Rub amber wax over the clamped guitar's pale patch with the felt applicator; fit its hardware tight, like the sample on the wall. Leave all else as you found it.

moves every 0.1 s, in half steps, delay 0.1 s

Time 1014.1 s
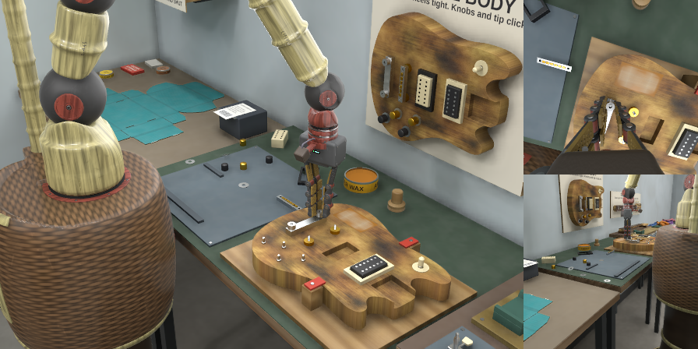C529 R530697569499600500582500443015e469543563

R500496500498604499500
R500496500498604499500
R501496498499604497500
R501496498501604498500
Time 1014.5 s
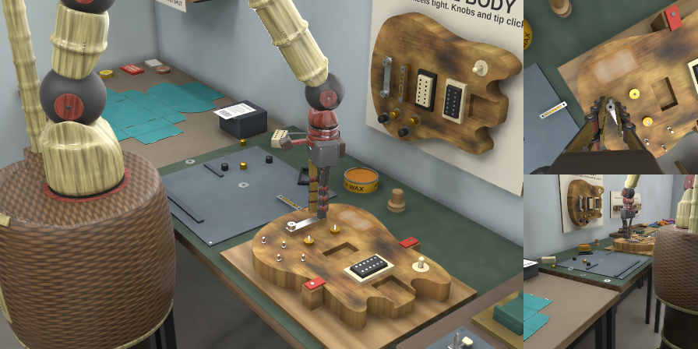C529 R530697569499600500508500400015e469543563

R501496498501604498500
R501496498498604499500
R501496498498604499500
R501496498498604499500
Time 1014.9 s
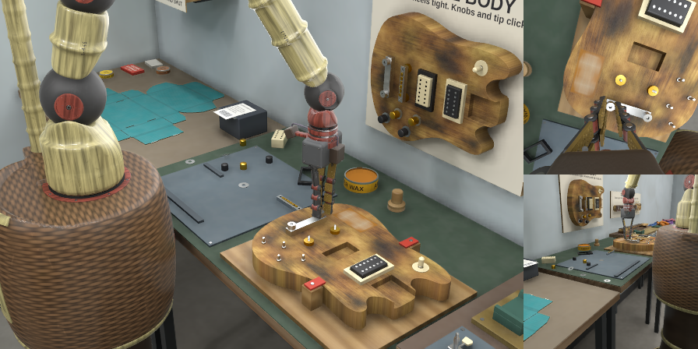C529 R530697569499600500436500423015e469543563

R501496498498604499500
R501496498498604499500
R501496498499604497500
R499496497499604497500
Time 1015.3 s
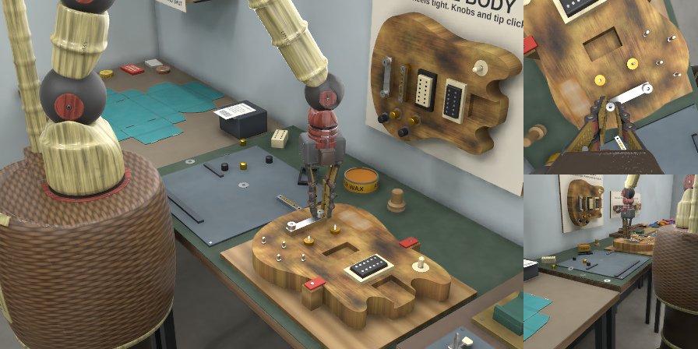C529 R530697569499600500400499491015e469543563

R499496497498604499500
R499496497500604500500
R499496497500604500500
R499496497498600499512
